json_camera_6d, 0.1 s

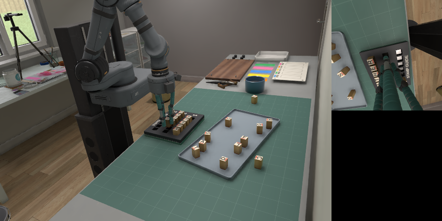R 3 43 1006, 11 90 43, -99 8 9, 24. Base. Camera 546, -11 -89 -44
{"arm": {"position": [0.003, 0.043, 1.006], "rotation": [-0.040, 0.437, -0.898, -0.993, 0.085, 0.085], "gripper": 0.024}, "base": [0.000, 0.000, 0.000]}

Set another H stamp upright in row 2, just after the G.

{"arm": {"position": [0.004, 0.045, 1.007], "rotation": [-0.048, 0.438, -0.898, -0.992, 0.081, 0.093], "gripper": 0.014}, "base": [0.000, 0.000, 0.000]}
